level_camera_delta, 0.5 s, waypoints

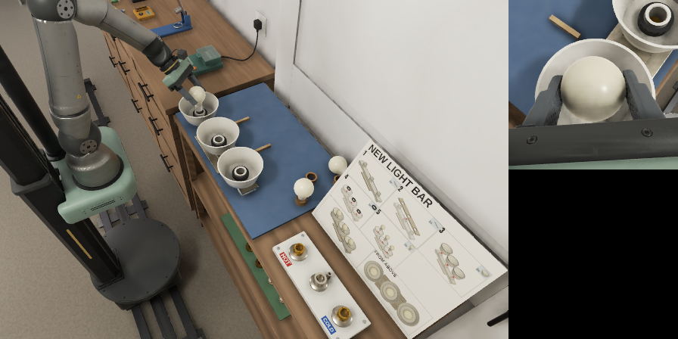R -194 814 978, 61 76 -22, -34 0 -94, 58. Base. Camera 953, 0 78 62, 100 -1 0

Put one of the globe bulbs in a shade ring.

R502504500500500500495
